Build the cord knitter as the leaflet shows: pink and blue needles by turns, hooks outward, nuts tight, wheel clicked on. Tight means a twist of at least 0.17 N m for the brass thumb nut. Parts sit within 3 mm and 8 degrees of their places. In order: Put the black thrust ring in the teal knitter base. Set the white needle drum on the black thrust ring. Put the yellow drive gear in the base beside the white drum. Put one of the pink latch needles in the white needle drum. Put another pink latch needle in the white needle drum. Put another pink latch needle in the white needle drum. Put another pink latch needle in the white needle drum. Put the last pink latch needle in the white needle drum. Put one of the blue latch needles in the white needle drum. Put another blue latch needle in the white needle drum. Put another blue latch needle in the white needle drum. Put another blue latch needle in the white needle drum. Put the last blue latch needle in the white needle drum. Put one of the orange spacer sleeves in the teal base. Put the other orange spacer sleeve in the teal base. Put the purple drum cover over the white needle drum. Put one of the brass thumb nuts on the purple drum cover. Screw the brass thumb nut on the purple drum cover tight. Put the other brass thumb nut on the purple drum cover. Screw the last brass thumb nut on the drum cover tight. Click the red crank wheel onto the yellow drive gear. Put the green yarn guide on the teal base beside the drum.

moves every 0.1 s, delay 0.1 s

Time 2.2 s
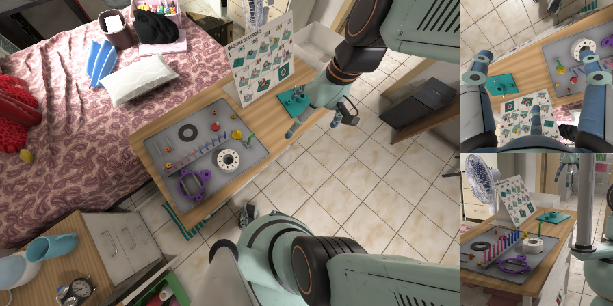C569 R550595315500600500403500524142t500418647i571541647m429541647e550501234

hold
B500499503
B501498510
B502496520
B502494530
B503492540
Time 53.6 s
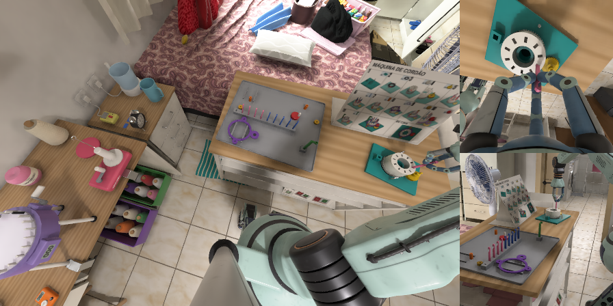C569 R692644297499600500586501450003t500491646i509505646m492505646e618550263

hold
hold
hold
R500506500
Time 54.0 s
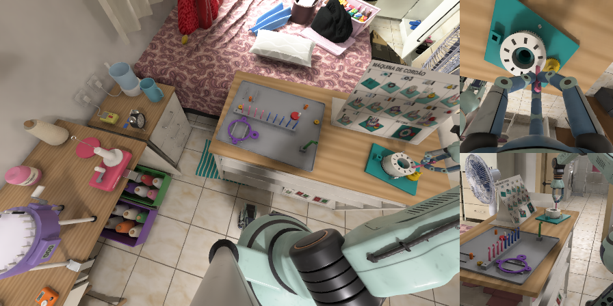C569 R691645297498600499587501450003t500491646i509505646m492505646e619551264

R500512500
R500518500
R500519500
R500517500
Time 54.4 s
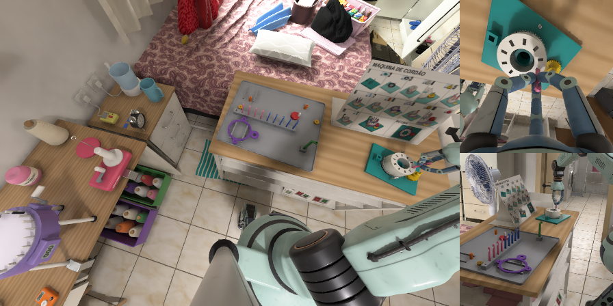C569 R691650297498600499587501450003t500491646i509505646m492505646e620553264

R500511500t500501499i496499498m505499497
R500505500t500501500i499500500m502500500
Rt500499500i501501500m499501500
Rt500497500i503502500m497502500
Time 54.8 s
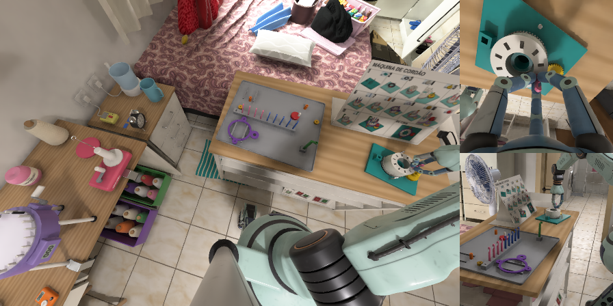C569 R691655297498600499587501450004t500491646i509506646m492505646e621556265

Rt500496500i503502500m497502500
hold
Rt500497500m498501500
Rm498501500
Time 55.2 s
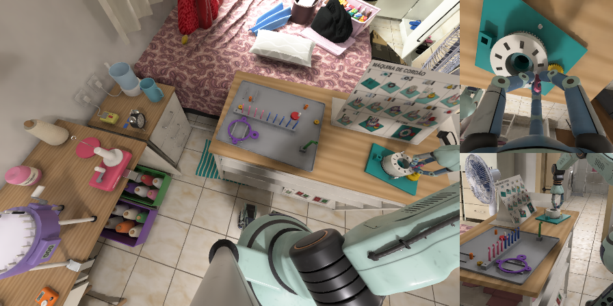C569 R692655297498600499587501450012t500487646i512508646m488507646e621556265

Rt500498501i501500500
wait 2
R500493500
R500484500
R499474500
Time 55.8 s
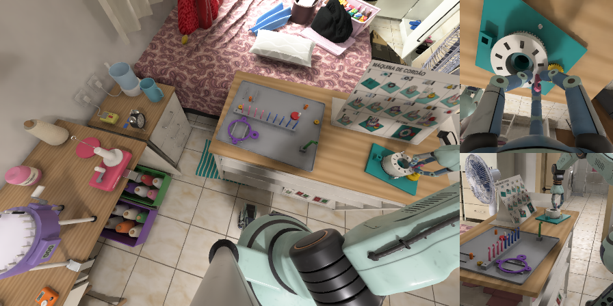C569 R691654297498600499587501450015t500485647i513508646m487508647e620555265

R497468501500499500500
R489472505500497500500
R477480510500494500500
R461490517500489500500
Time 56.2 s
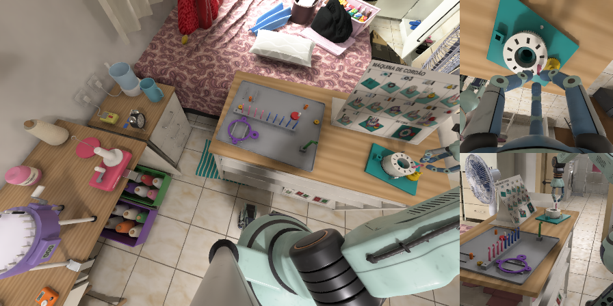C569 R689642298499600500587501452015t500485647i513508646m487508647e617548264

R449497521500486500500t500497500i502501500m498501500
R442500525500484500500
R441500525500483501500t500498500i502501500m498501500
R441500525500483501500
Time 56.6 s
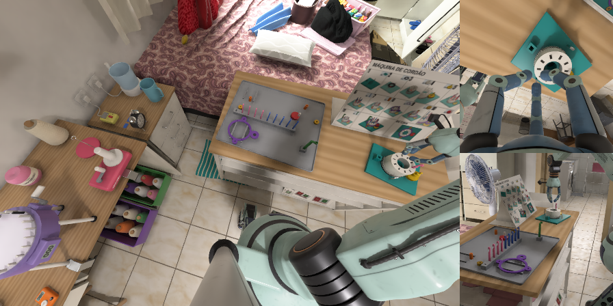C569 R669640306500600500595500469018t500483647i514508646m486508646e604535267

R441501526500484501500
R440501526500484501500
R441501525500484501500
R441500526500483500500
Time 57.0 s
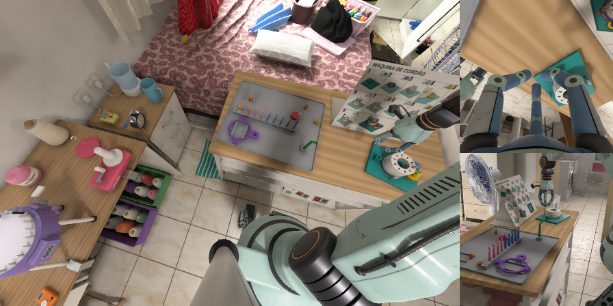C569 R643640317499600499600501494020t500482647i515509647m485509647e590527271

R441500526501483500500
R441501525501484501500
R441501525500484501500
R442500525500484501500
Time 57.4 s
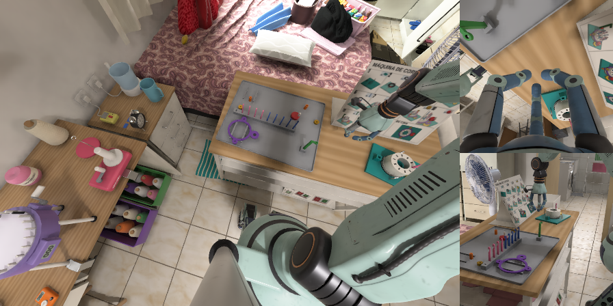C569 R618640328500600500598500519020t500482647i516509647m485509647e578522274

R441501526500483501500
R441501526501483501500
R441501526501484501500
R441501525500484501500
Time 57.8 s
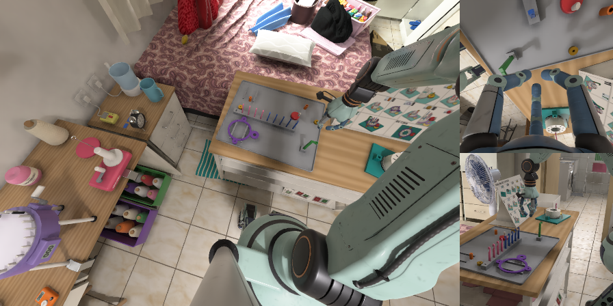C569 R592641338500600499590500543020t500482647i516509647m485509647e567521278

R441501525500483501500
R441501526501483501500
R442501526501484501500
R441501526500484500500
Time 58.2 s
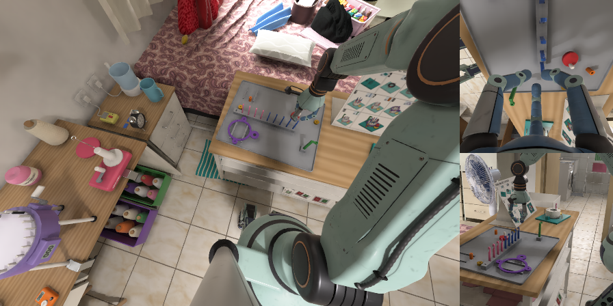C569 R566641349500600500577500564020t500482647i516509647m485509647e557523283

R441501526500483500500
R441501525500483501500
R441501525501484501500
R442501525501484501500
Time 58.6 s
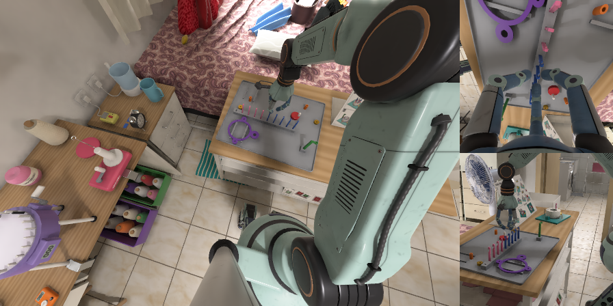C569 R540641360501600499559500581020t500482647i516509647m485509647e545529290

R444501525500484501500
R451504522500486501500
R461509517501489500500
R477513510501494500500
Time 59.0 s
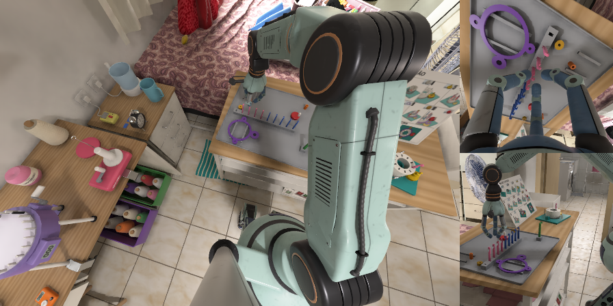C569 R516642370500600499539501592020t500482647i516509647m485509647e534538296

R491515504501497501500
R498510501
hold
hold
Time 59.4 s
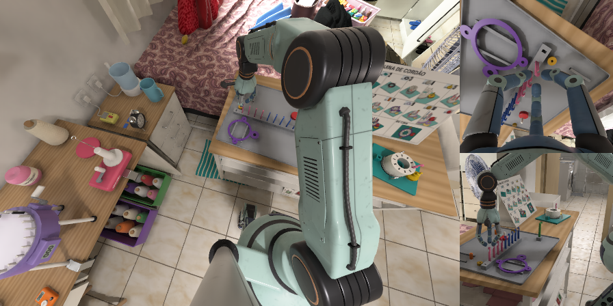C569 R509647373500600500532500595020t500482647i516509647m485509647e530543299

hold
R502505501500501500500
R503511501
R502519501
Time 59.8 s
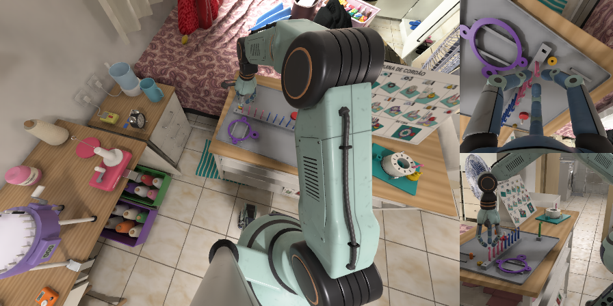C569 R510649373500600500533500594020t500482647i516509647m485509647e531543300

R501524500
R500522500
R500515500
R500507500500500500500
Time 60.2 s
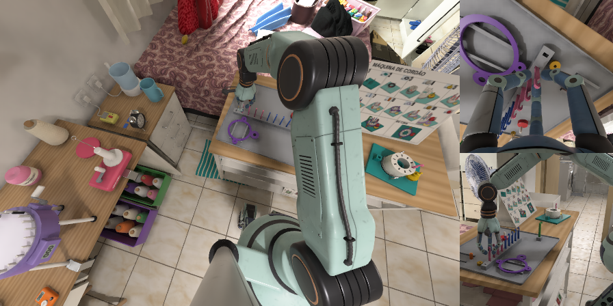C569 R510658373500600500533500594020t500482647i516509647m485509647e530548302

hold
hold
Rt500506500i496498500m504498500
hold
Rt500506500i496498500m504497500
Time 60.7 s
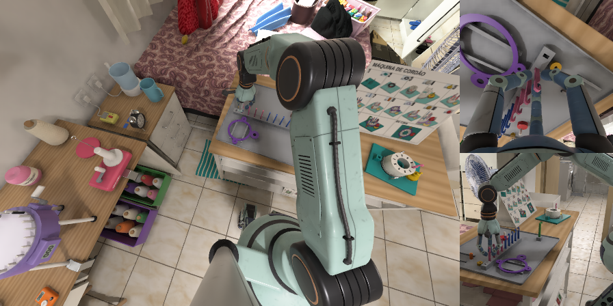C569 R510659373500600500533500594016t500485647i514508647m486508647e530549303

Rt500506500i496497500m504497500
Rt500505500i496497500m504497500
Rt500506500i495497500m505498500
Ri495498500m505497500
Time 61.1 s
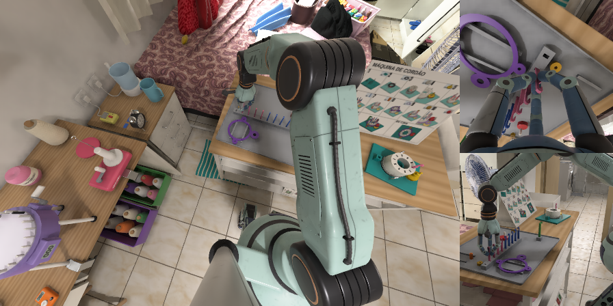C569 R510659373500600500533500594004t500492647i510505647m490505647e530549303

Rt500503498i496498498m504498498
R500500500t500504496i494497495m506496495
R500495500
R500488500m506497496
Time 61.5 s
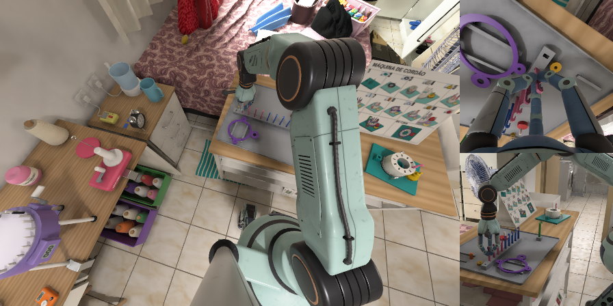C569 R510659373500600500533500594002t500493646i509505646m491504647e530549303

R500480500t500504498i495497497
R500474500
R500476500
R500484500
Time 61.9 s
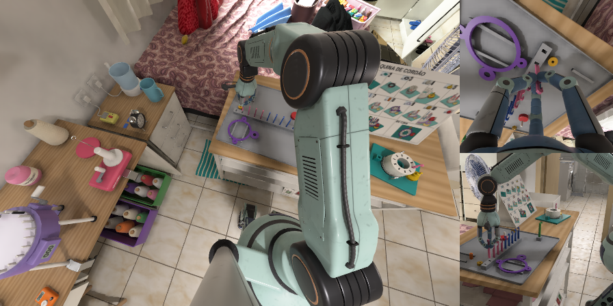C569 R510649373500600500533500594002t500493646i509504646m492504646e531545301

R500492500
hold
hold
hold
R500492500
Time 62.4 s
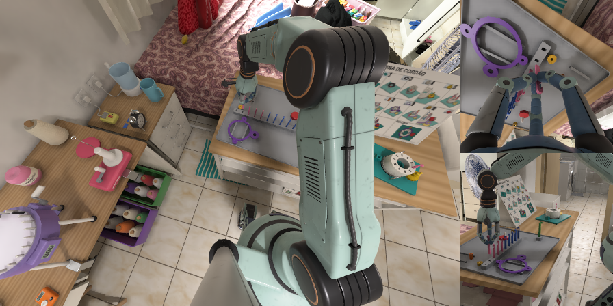C569 R510646373500600500533500594002t500493646i509504646m492504646e531543299

R501483499
R508473497500501500500
R519470493500502500500
R537478486500503500500
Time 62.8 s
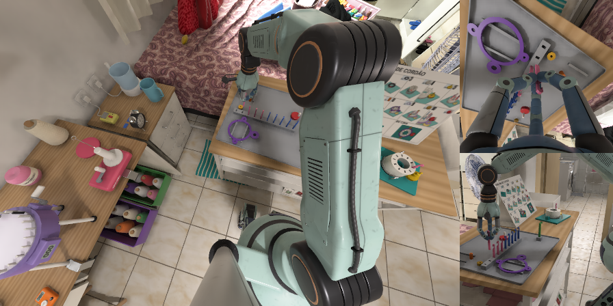C569 R512640372500600500534500594002t500493646i509504646m492504646e532539297

R552489480500504499500
R559496477500505499500
R561498476500505499500
R562498476499505499500
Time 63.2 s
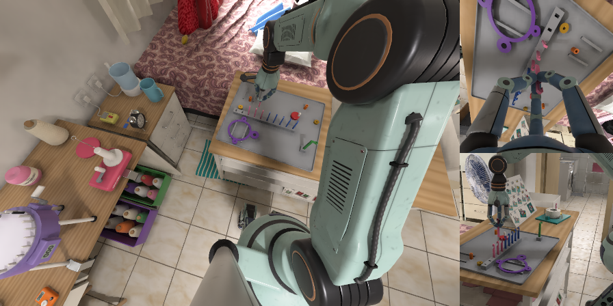C569 R532634365500600501539499592002t500493646i509504646m492504646e542529289

R562499476499505499500
R563499475500505499500
R563499476500505499500
R562498476500505499500t500503499i494498498m506498497
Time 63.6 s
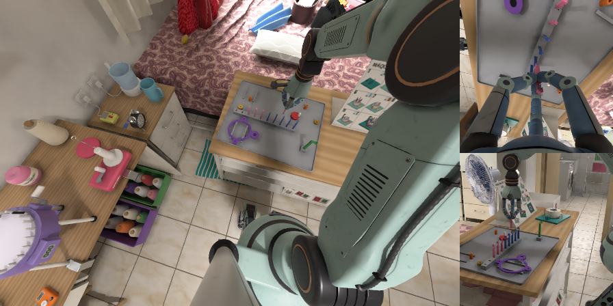C569 R559633355501600501546499589002t500493646i509504646m492504646e553522282

R562499476500505499500
R562499476500505499500
R563499476500505499500
R563499476500505499500
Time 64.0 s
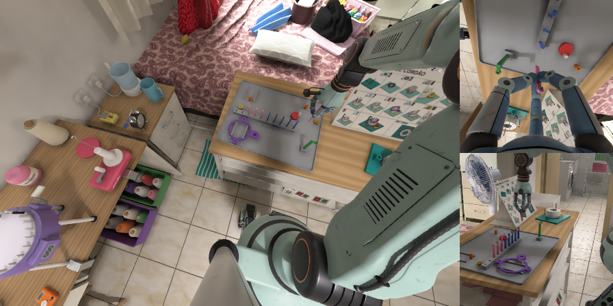C569 R586632344501600501552498585002t500493646i509504647m492505646e563520276

R563499476500505499500
R562499476500505498500
R561499476500505498500
R563499476500505499500
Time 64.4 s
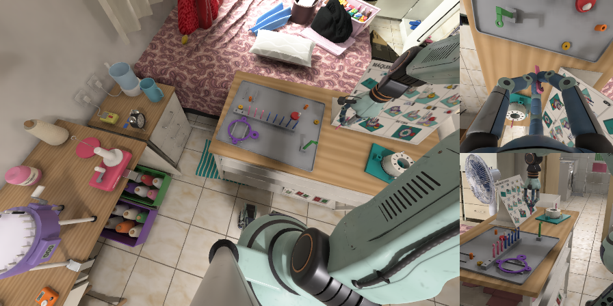C569 R614632334502600502559498581002t500493646i509504647m492504646e573520273

R563499476500505499500
R562499476500505499500
R562499476500505499500
R563499476500505498500
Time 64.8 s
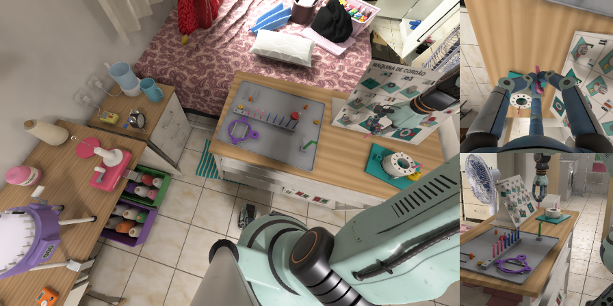C569 R641631324502600502565497576002t500493646i509504647m492504646e586524271

R562499476500505498500
R562499476500505499500
R562500477501505499500
R556501479501505499500
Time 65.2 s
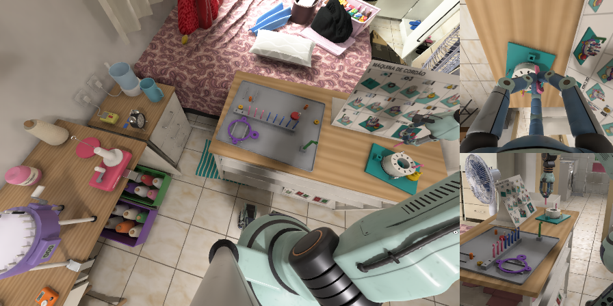C569 R668631314503600502570497571001t500494646i509504647m492504646e600533268

R547505481500504499500i493498496
R532516488
R516526494500501499500
R506526498
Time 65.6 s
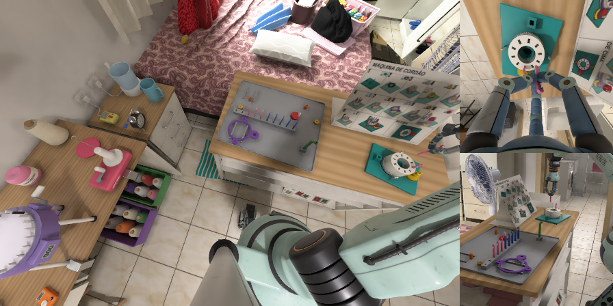C569 R688634306503600502574496567001t500494646i509504646m492504646e613545266

R501520500
R499511500
R499504500
hold
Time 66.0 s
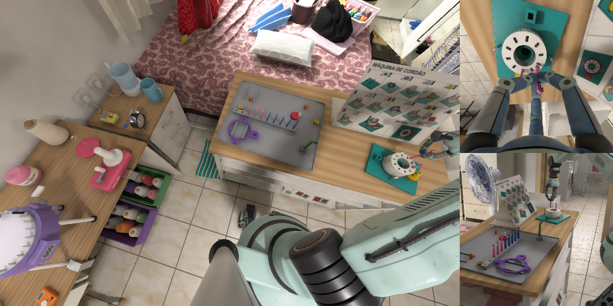C569 R690643306504600502574496567001t500494646i509504646m492504646e615549267

hold
R501500502501500501500
R501501503
R500504502501499501500
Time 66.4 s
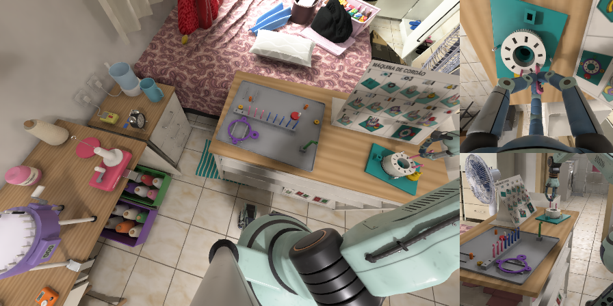C569 R690643306504600503574495567001t500494646i509504646m492504646e616549267

R500506502
R500506501
R500506500
hold
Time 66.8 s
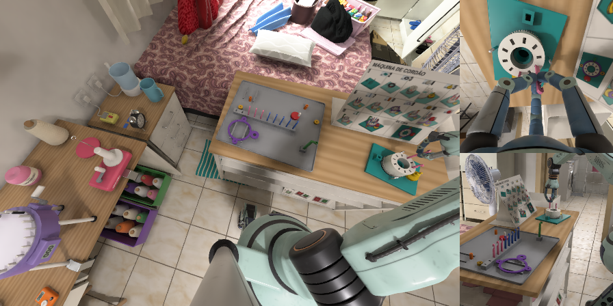C569 R690645307503600503574496567001t500494646i509504646m492504646e616551267

hold
hold
R500506500
R500512500
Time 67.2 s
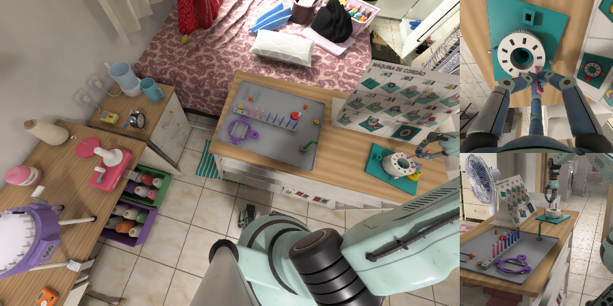C569 R690646307503600504574495567001t500494646i509504646m492504646e617551267

R500517500
R500519500
R500516500
R500512500t500502499i495499498m505499498
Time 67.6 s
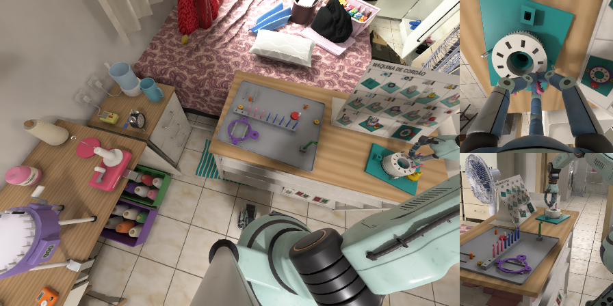C569 R690653307503600503574496567001t500494646i509504646m492504646e618554268

Rt500501499i498500499m502500499
Rt500499500i501501500m499501500
R500500500t500497500i503501500m497501500
Rt500495500i504502500m496502500
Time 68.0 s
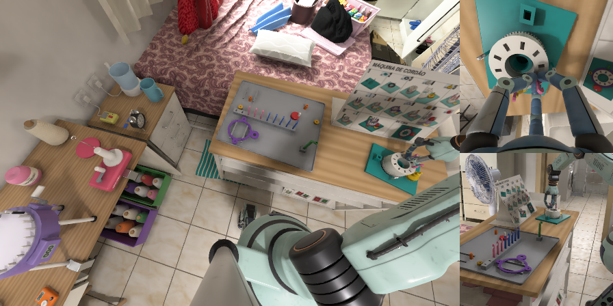C569 R690655307503600504574496568004t500493646i510505646m490505646e619556268

Rt500493500i505503500m495503500
Ri502502500m498502500
hold
hold
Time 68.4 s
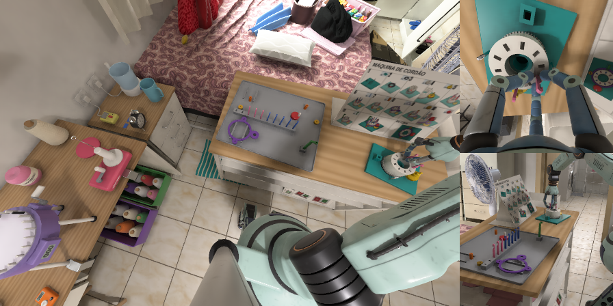C569 R690655307503600504574496567015t500486646i514508646m487508646e619556268

Rt500499500
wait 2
R500492500
R500484500
R500475500
R498470500
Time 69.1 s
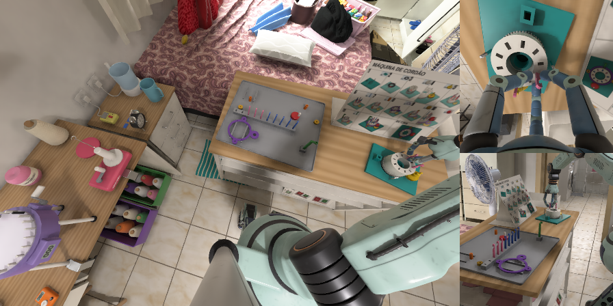C569 R690652307503600504574495568015t500485646i514508646m487508646e618554268

R490471504
R478479508499499501500
R462489515499497501500
R450497520500496500500t500497500i502501500m498501500
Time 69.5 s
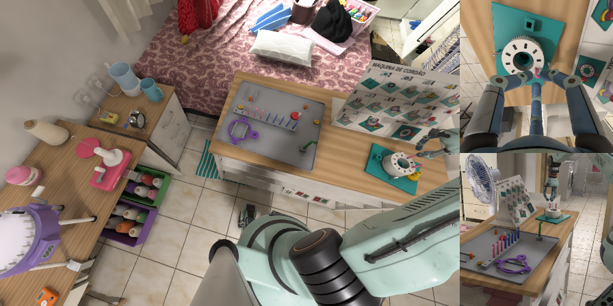C569 R686641308503600503573496568015t500485646i513508646m487508646e613546268

R442500523500495500500
R440500523499495501500
R438500523499495501500
R438501523499495501500
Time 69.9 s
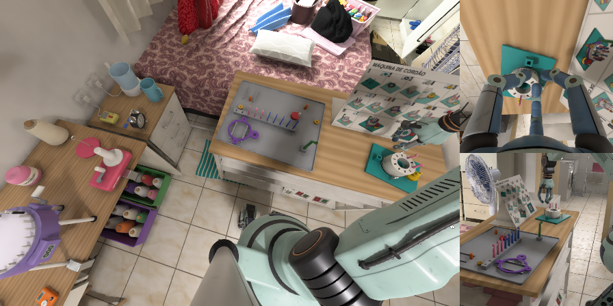C569 R662640317503600503568496573019t500482646i515509646m485509646e599534271

R439501523499495501500
R440501523500495501500
R441501523500495501500
R440501523499495501500
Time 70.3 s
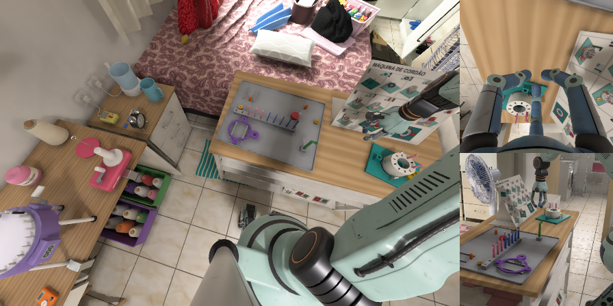C569 R635640327503600502563497578020t500482646i515509646m485509646e586527274

R439500524499495501500
R439500524500494501500
R440501523500494501500
R440501523500495501500
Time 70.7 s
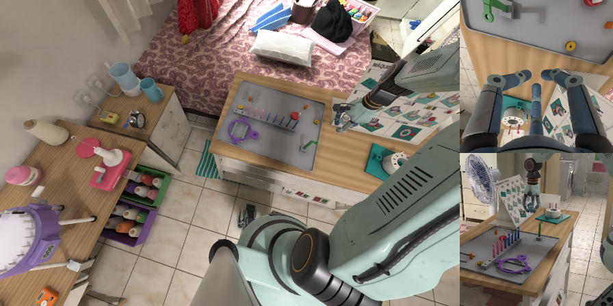C569 R609641337502600502556497583020t500482646i515509646m485509646e574523277

R439501524500495501500
R440501524500495501500
R439501524500495501500
R439501523500495501500
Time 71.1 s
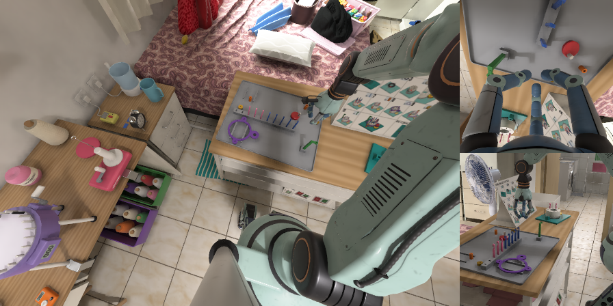C569 R582641347502600501550498587020t500482646i515509646m485509646e563523281

R440501523500495501500
R441501523500495501500
R439501524500495501500
R440501524500495501500
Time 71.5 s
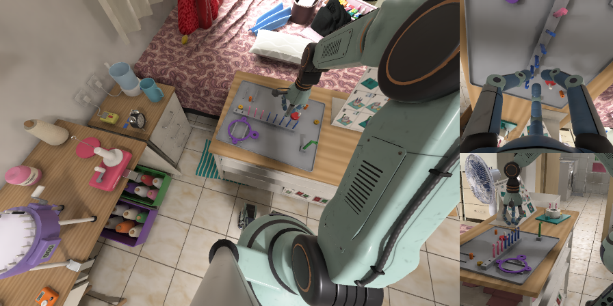C569 R556642357502600501543499590020t500482646i515509646m485509646e552526287

R440501524500495501500
R442502522500495501500
R450505519500496501500
R461508515500497501500
